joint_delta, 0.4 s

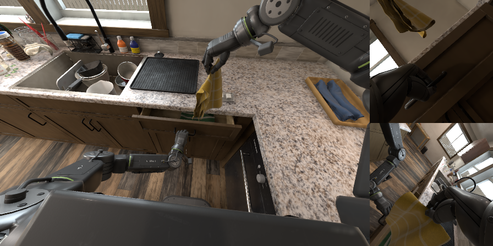R joints 102 39 -82 95 114 -64 -32, 520 -45 1186, 16 7 -99, 6 99 8, 0, tips 15 38 103, 19 49 106, 2 48 105, -11 42 103, -23 44 92. L joints 33 27 -92 89 -59 -64 115, 495 33 783, 70 -15 -69, -68 13 -72, 0, tips 13 -40 101, 16 -46 105, 4 -42 103, -10 -41 103, -24 -47 92. Torso joints 762. Base. Head 6 54. Camera 130 7 1422, 58 6 -82, 10 -100 0

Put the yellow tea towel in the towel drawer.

R501502500503499501501500t503529482i497479490m501490495r500500499l500500500 L451525487573464445472500t504475484i501519491m500504498r500500500l501503499 B500500500
